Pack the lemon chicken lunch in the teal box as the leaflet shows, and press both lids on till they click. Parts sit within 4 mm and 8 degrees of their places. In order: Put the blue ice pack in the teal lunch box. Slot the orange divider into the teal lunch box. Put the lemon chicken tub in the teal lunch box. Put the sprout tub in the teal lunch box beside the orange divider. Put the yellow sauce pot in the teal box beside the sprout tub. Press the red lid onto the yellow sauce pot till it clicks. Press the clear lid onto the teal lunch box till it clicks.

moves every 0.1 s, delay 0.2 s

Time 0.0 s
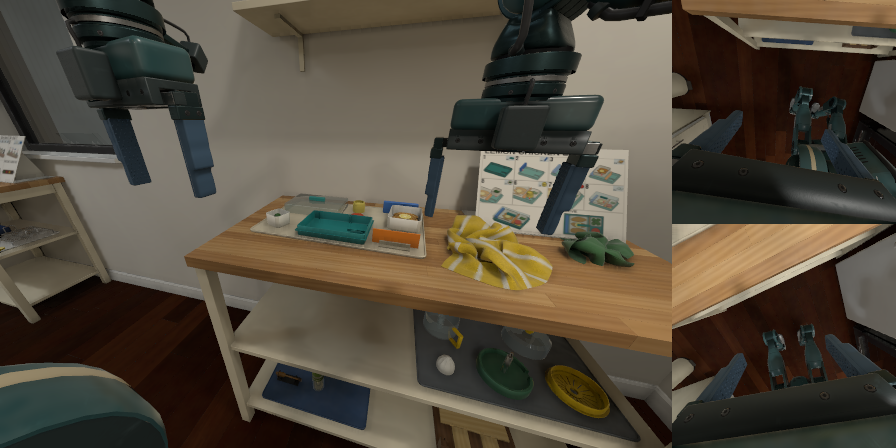C525 R546529312500600500591500458110e584488249 L453519312500600500591501459110e402488263 E525525

hold
B502501497
B506504488
B513507475
B519510462
B525513451
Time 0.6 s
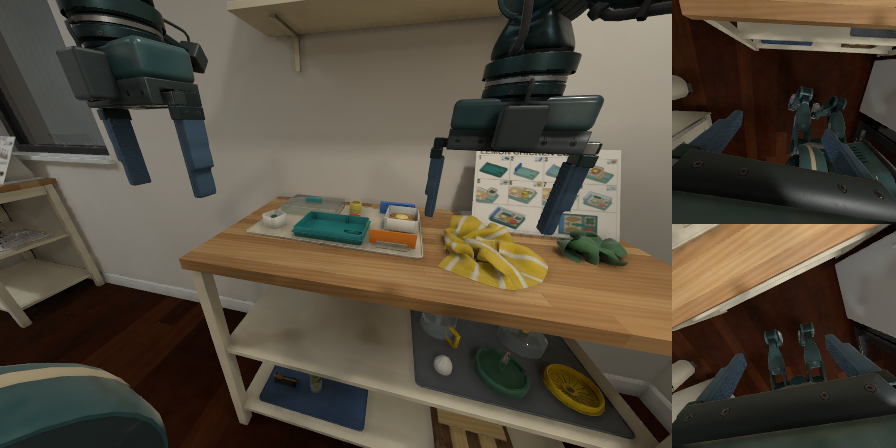C525 R546529312500600500591500458110e584488249 L453519312500600501591501459110e402488264 E525525

B530516442
B534518435
B538519429
B539520425
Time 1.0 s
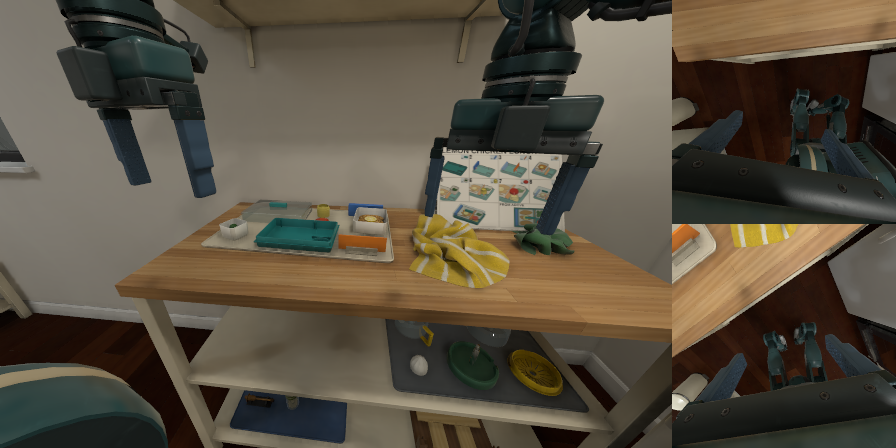C525 R546529312500600500591500458110e584488249 L453519312500600500591501459110e402488264 E525525

B540520424
B540520424
B538519427
B536518431
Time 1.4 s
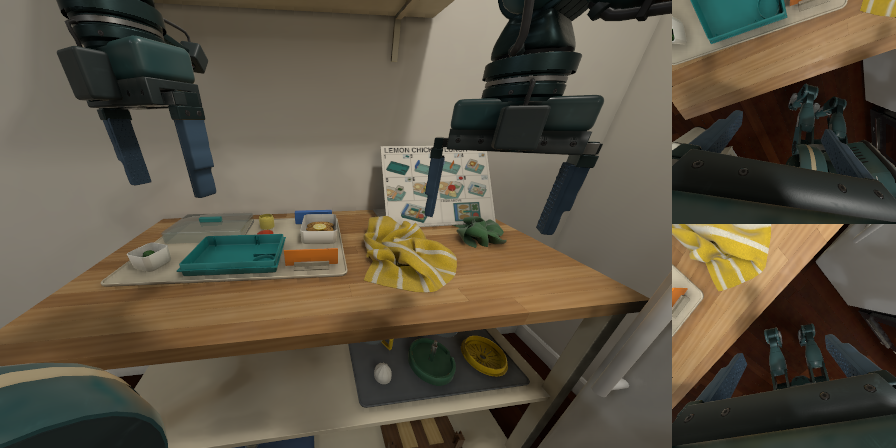C525 R546529312500600500591500458110e584488249 L453519312499600500591501459110e402488263 E525525

B531516439
B527514447
B522512457
B516509468
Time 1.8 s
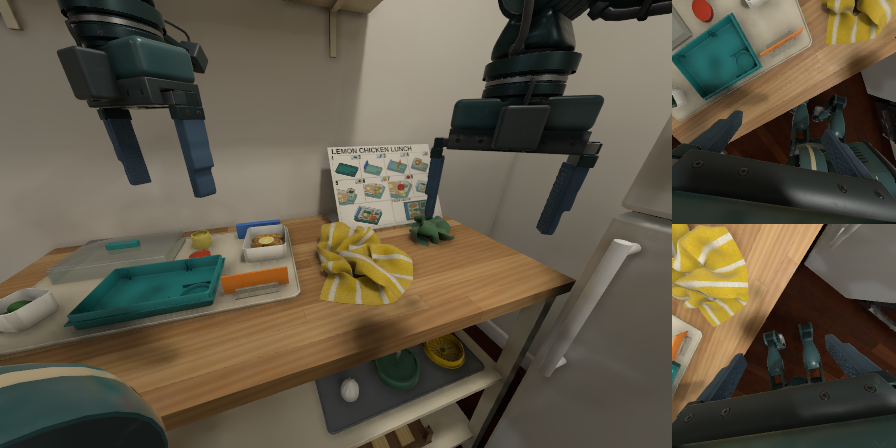C525 R546529312500600500591500458110e584488249 L453519312499600500591501459110e402488263 E525525

B510505480
hold
hold
hold
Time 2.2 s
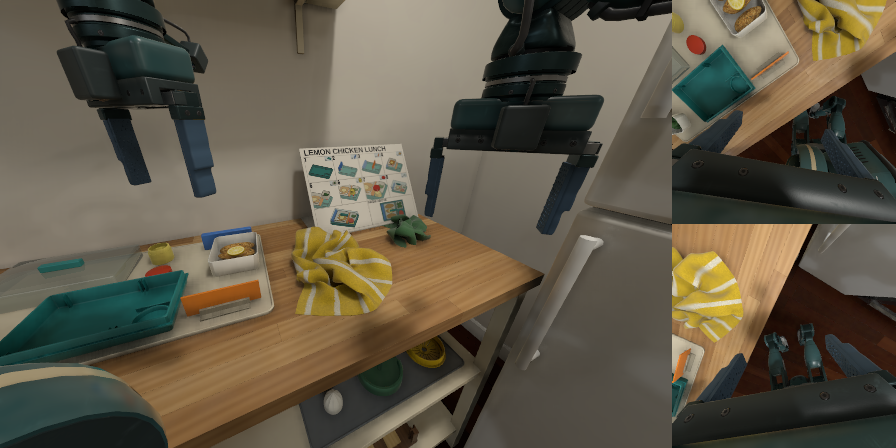C525 R546529312500600500591500458110e584488249 L453519312499600500591501459110e402488263 E525525

hold
hold
E503502
E521511
E551527
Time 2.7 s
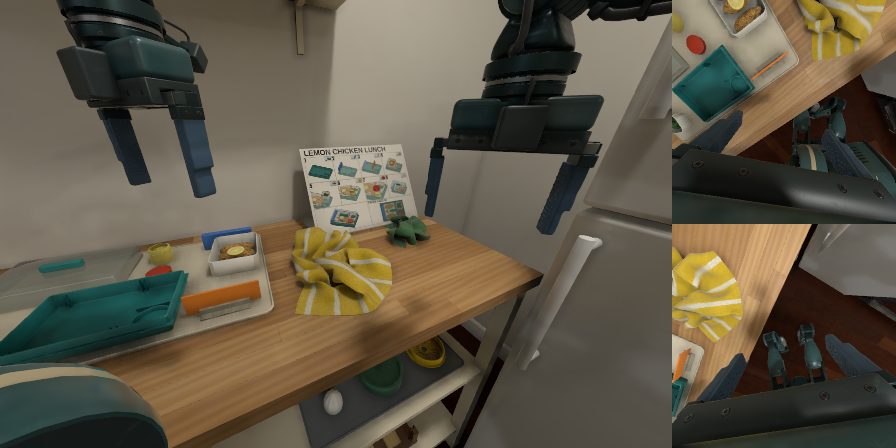C525 R546529312500600500591500458110e584488249 L453519312499600500591501459110e402488263 E525525

E583543
E602553
E602553
E582543
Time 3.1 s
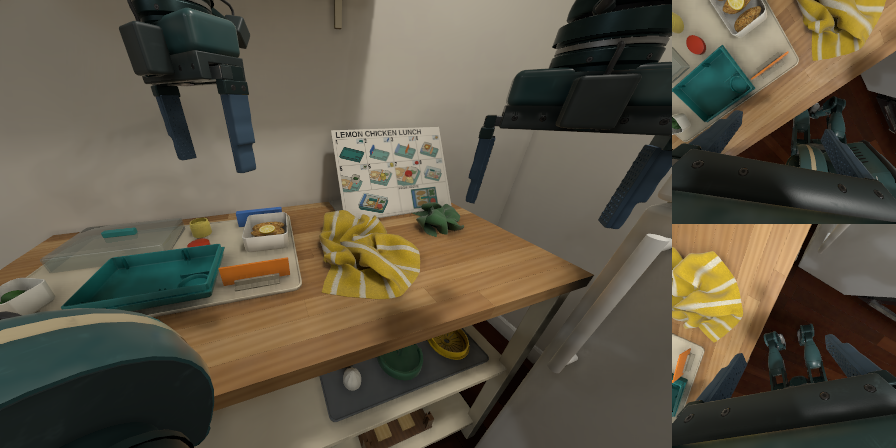C532 R565526300500600500578500438110e587486230 L474516321500600500579501439110e413486286 E538532

hold
hold
hold
hold
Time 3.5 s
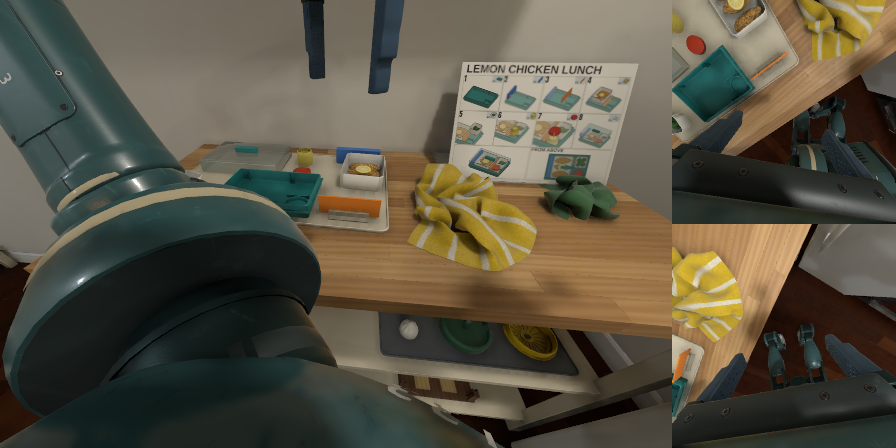C542 R586522277500600500554500416110e583482203 L506512327500600501555501416110e437482313 E557541

hold
hold
hold
L502506511500498500495e502508514
L504513523500495500486e505515527
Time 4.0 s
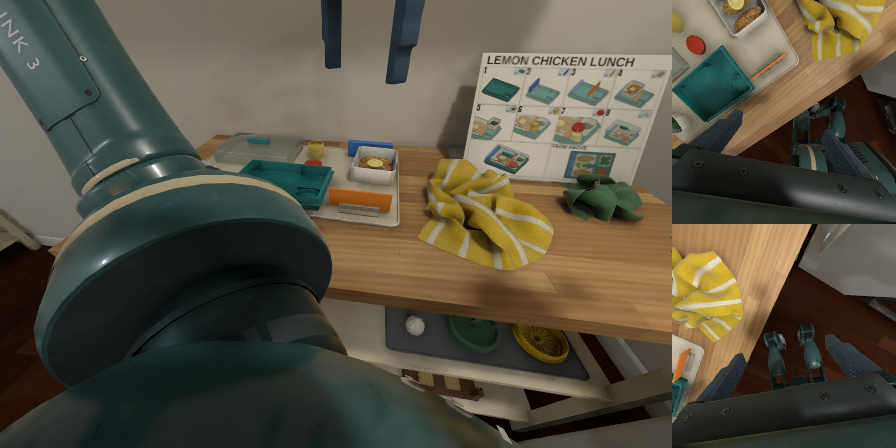C542 R586522275500600500552500415110e583481202 L508512327500600501554501416110e439481314 E558542

L507520535500488500500e507513524
L508523540500480500493e508505515
L507522539500473500500e510500508
L507521537500470500493e511497504
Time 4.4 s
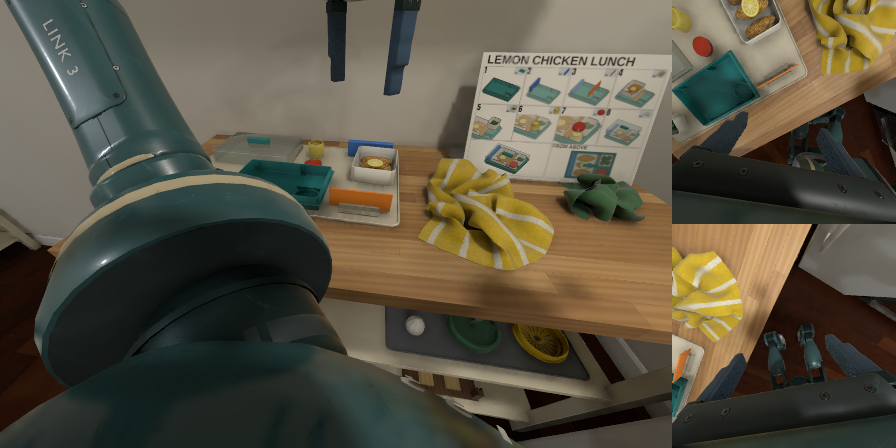C542 R586522275500600500552500415110e583481202 L510519340500600500568500426089e441486323 E558542

L507519535500469500500
L506518534501468500494
L506519534501468500500e512504512
L506519533501469500493e513506514
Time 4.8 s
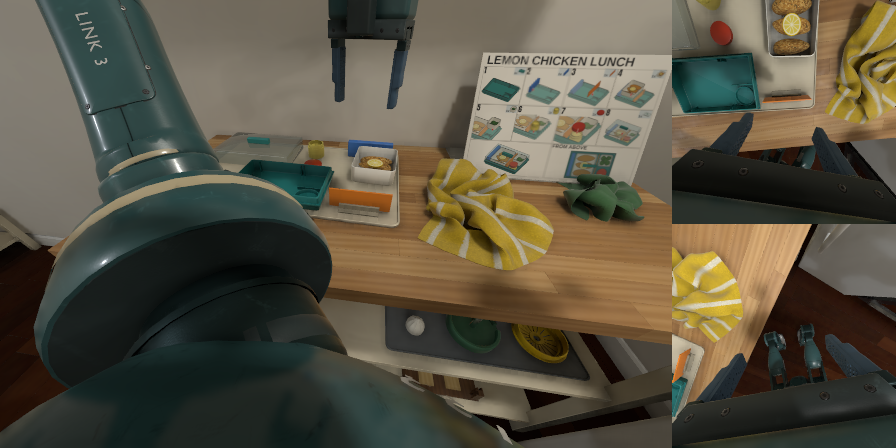C542 R586522275500600500552500415110e583481202 L514527356500600500594500465076e447485325 E558542

L506519534500468500500
L506518533501468500493e517502511
L506518533501469500500e518503511
L506519534501469500494e519506513
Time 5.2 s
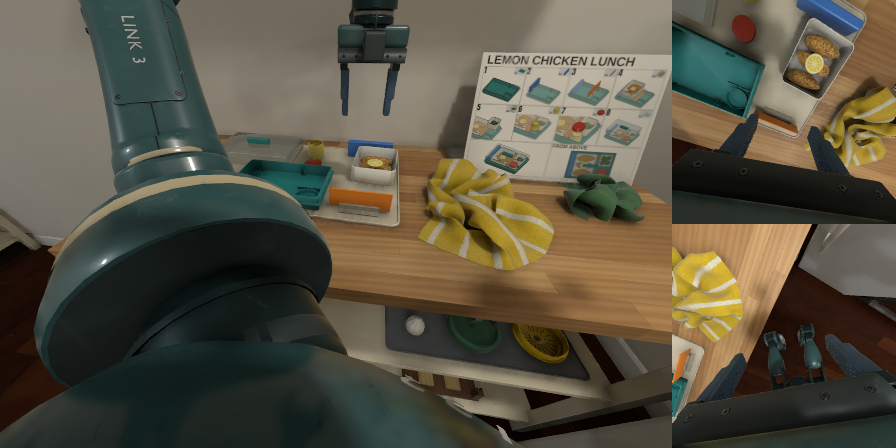C542 R586522276500600500552500415110e583481202 L516535370500600500599500512062e454487331 E558542

L506519534501468500500e520507513
L506519533501468500493
L506519533501469500500
L506518533501469500494e522514515
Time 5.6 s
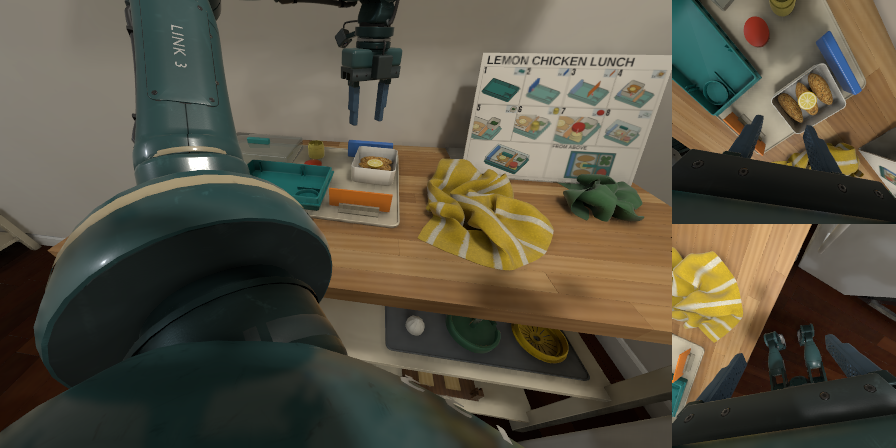C542 R586522275500600500552500415110e583481202 L519544385500600500582500557049e463489337 E558542

L506518533500469500500e522517516
L505519534500469500497e527517514
L507521538501470500500
L507522539501474500500
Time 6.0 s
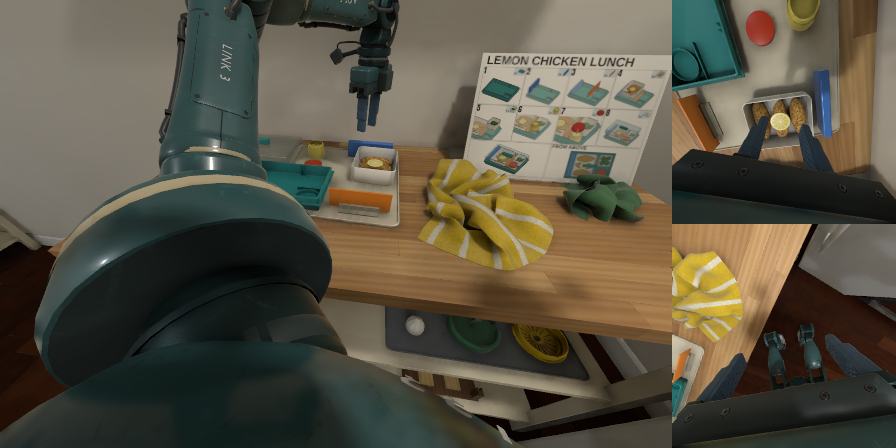C542 R586522275500600500552500415110e583481202 L522552400500600499547501588040e474496343 E558542

L506519536501482500500
L505515530501490500500
L504510519501496500500
L502506511501499500500
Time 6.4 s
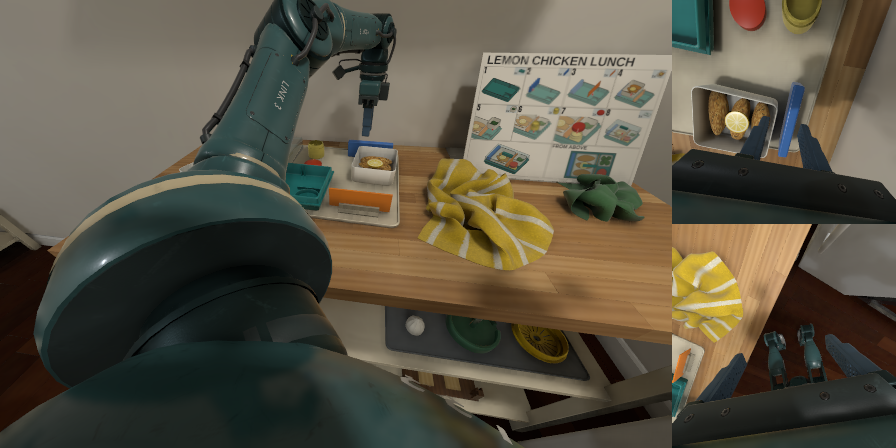C542 R586522275500600500552500415110e583481202 L525560415500600499520501598040e491510349 E558542

L500502505
hold
hold
hold
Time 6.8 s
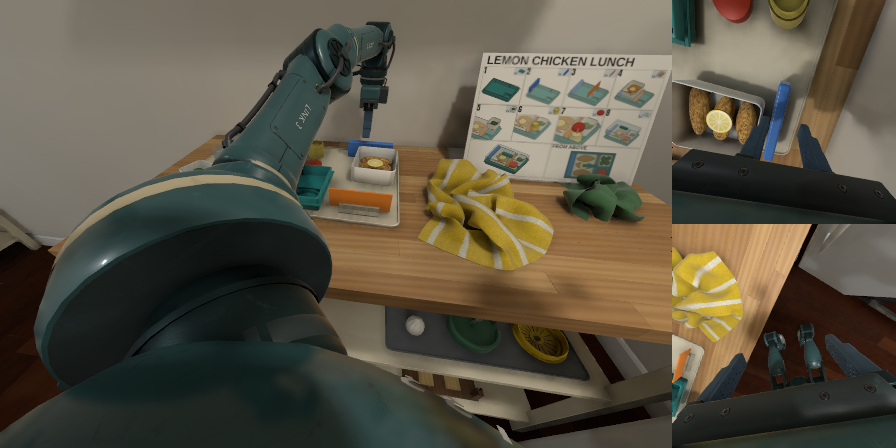C542 R586522275500600500552500415110e583481202 L526561418500600500519500598040e495515350 E558542

hold
L505502495500501499489
L510504491500501499485
L508506492
L504510495
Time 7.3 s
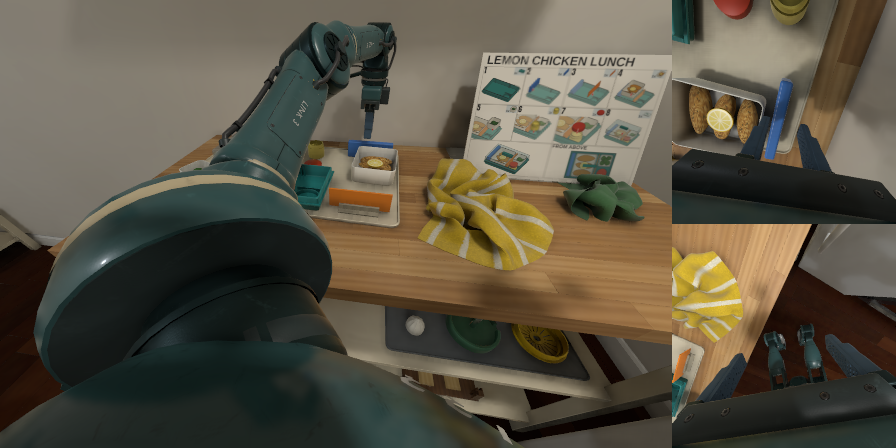C542 R586522275500600500552500415110e583481202 L528562416501600500520500598031e493512350 E558542

L501513498
L500513500
L500511500
L501508500
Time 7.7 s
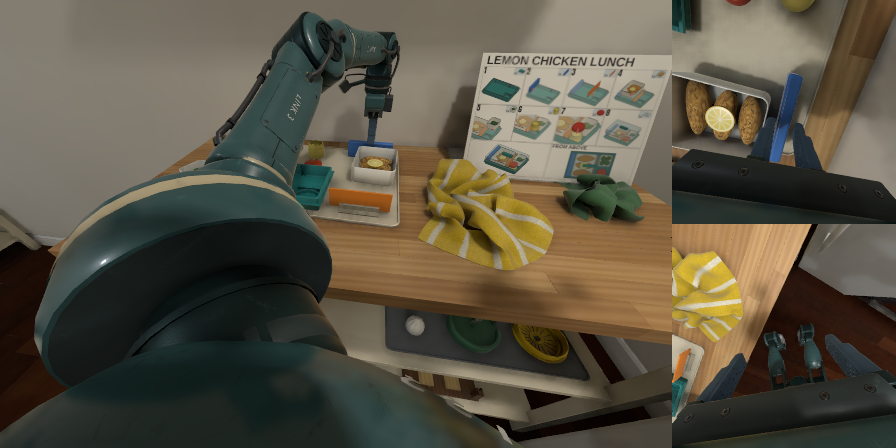C542 R586522275500600500552500415110e583481202 L529567415500600500520500598025e491512350 E558542

hold
L500501500
L500500500500501500483
hold
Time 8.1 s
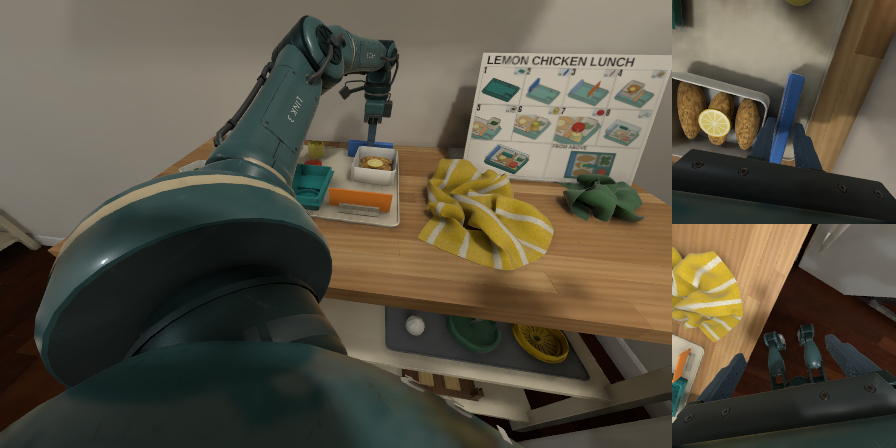C542 R586522275500600500552500415110e583481202 L529569415500600500520500598025e491512350 E558542

L500500500500500500500
hold
hold
hold
L500490500
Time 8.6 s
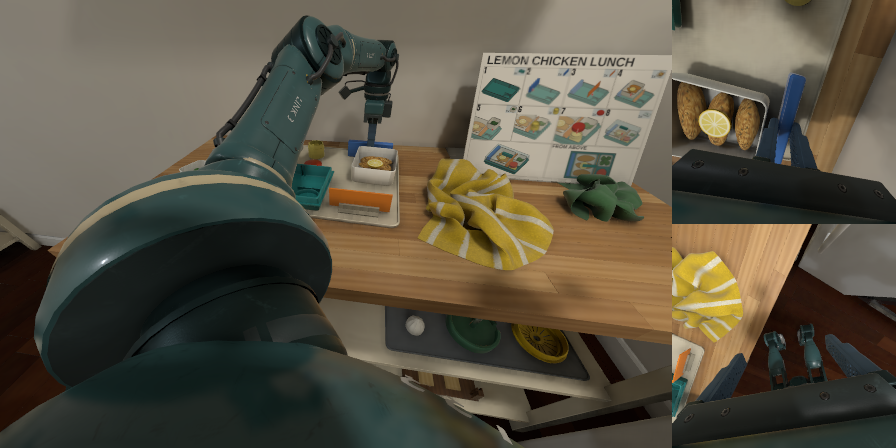C542 R586522275500600500552500415110e583481202 L529569415500600500520500598017e491512350 E558542

L499479500
L498466499
L495459497500498501500
L482462491500494501500
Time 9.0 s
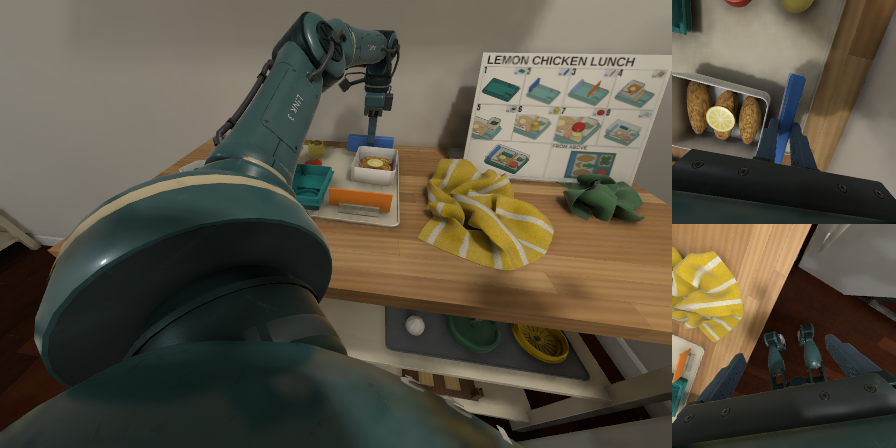C542 R586522275500600500552500415110e583481202 L529561415500600500520500598017e492510349 E558542

L468473484500489500500
L459486480500482499500
L457496478499476500500
L457500478499473500500
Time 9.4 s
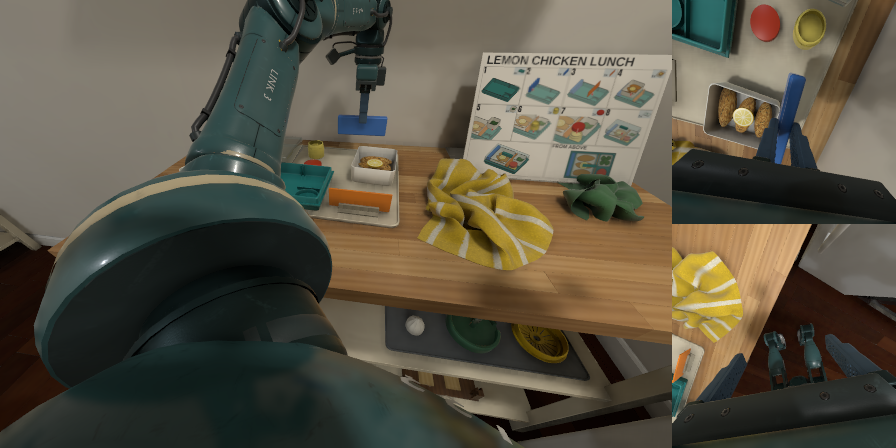C542 R586522276500600500552500415110e583481202 L516549409500600501503499600017e478498345 E558542

L458500478500473500500
L457499478500473500500
L457498479500472501500
L456499479499472501500e469487475
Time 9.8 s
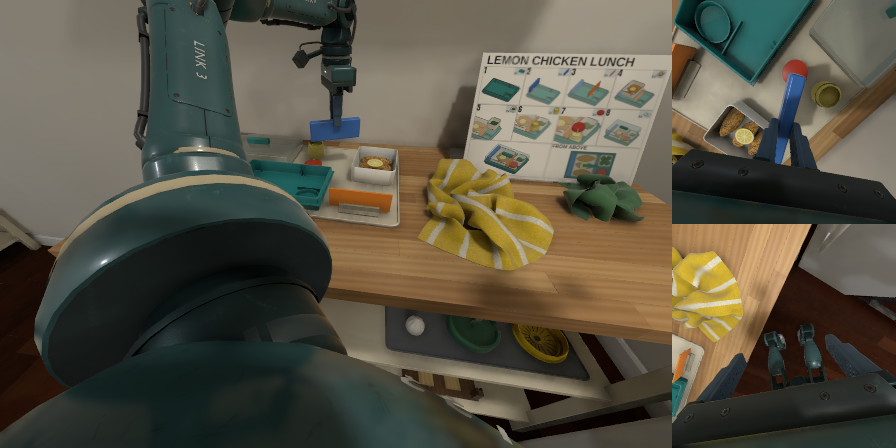C542 R586522275500600500552500415110e583481202 L497549399501600501463500593017e456492337 E558542

L456498480500472501500e468491475
L456497479500472500500e465498475
L456498479500472500500e464503475
L456498479500472501500e465506475
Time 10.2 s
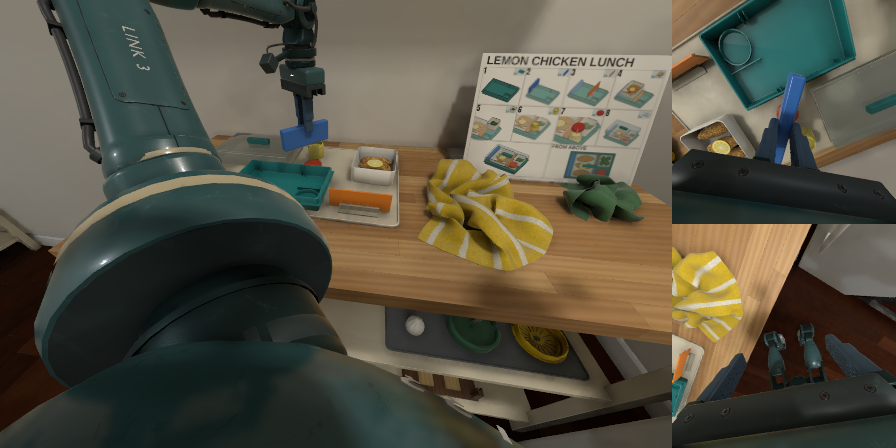C542 R586522275500600500552500415110e583481202 L478549390501600500428500569017e441489326 E558542

L456497480500472501500e465510476
L455497479500474501500e464516475
L454499479500477501500e465520475
L460506482500484501500e471520478
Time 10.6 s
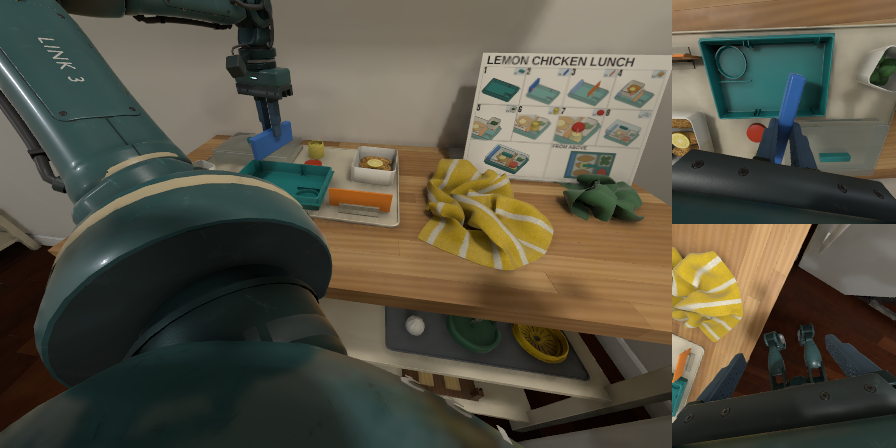C542 R586522275500600500552500415110e583481202 L459549381501600500406500535017e425494315 E558542

L468513486500491501500e477518483
L480515492e484517492
L491513496e491512498
L498509499
